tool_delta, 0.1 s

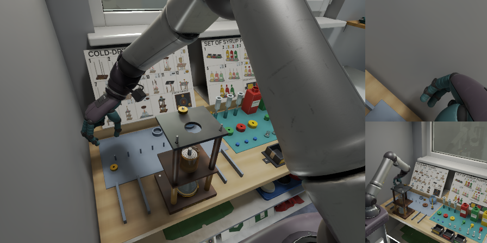R -208 421 434, 0 100 0, -84 0 -54, 45, tips 15 17 124, 24 76 125, 6 76 125, -10 40 66, -22 39 59. Base. Camera 1383, 4 63 78, 100 -6 0

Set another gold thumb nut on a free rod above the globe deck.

R500501560500500482501t500500500i500500500m500500500r500500500l500500500 B500500500
